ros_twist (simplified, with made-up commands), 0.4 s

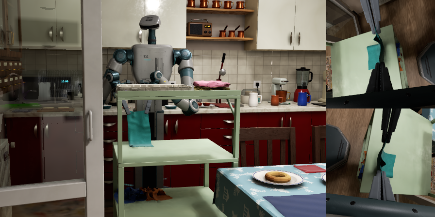R 452 -223 991, 30 36 -88, 95 0 32, 2. L 453 -105 993, 32 -31 -89, -94 -1 -34, 2. Base. Camera 2793 -467 1301, -97 20 -12, 20 98 1

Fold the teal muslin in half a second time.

right_twist: {linear: {x: -0.006, y: -0.001, z: 0.058}, angular: {x: 0.00, y: 0.29, z: 0.00}}
right_gripper: {position: 0.000}
left_twist: {linear: {x: -0.006, y: -0.001, z: 0.057}, angular: {x: 0.00, y: 0.30, z: 0.00}}
left_gripper: {position: 0.000}
cmd_vel: {linear: {x: 0.000, y: 0.000}, angular: {z: 0.000}}
